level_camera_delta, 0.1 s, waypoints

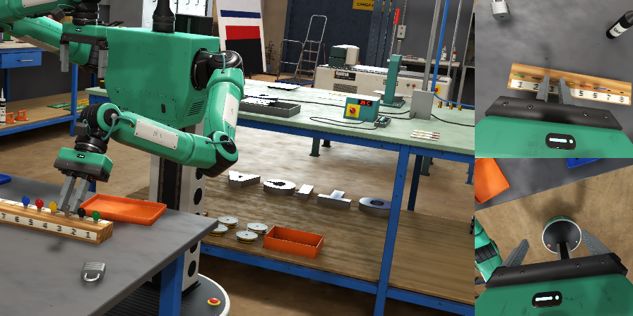R -393 207 1679, 0 100 0, -91 0 41, 110. L -314 444 1259, -18 82 -54, -95 0 31, 19. Camera 499, 2 24 97, 100 -9 0

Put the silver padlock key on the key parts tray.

R500500500500500500500 L499480500500501500482
